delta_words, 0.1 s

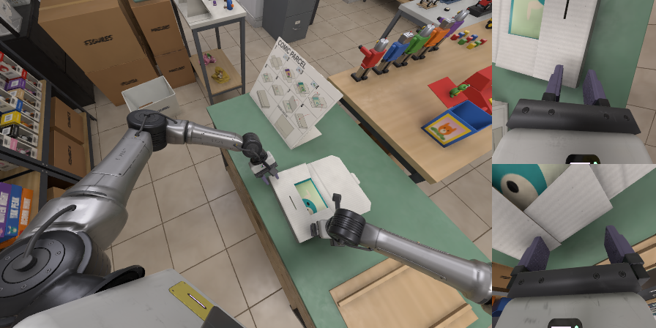R 295 635 37, 17 99 -1, 98 -17 -4, 94. L 102 635 242, 48 76 -43, -85 31 -42, 36. Base. Camera 1528, 0 90 43, 100 0 0

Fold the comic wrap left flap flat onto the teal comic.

R right 4 up 15 away 3 close 24 L right 4 down 7 near 4 tipaway 0 B500500500
